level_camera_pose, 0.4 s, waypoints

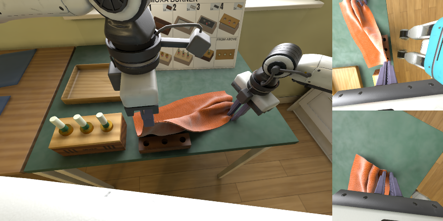R 256 466 304, -3 100 7, 41 8 -91, 13. L -41 298 181, 0 100 0, 12 0 -99, 3. Base. Head 6 55. Camera 1281, 0 82 57, 100 0 0
R564616326497600507541508409013 L490575295500600500512500401003 B500500500 E500500

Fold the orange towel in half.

R564614326497600507541508409000 L490573297500600500512500401000
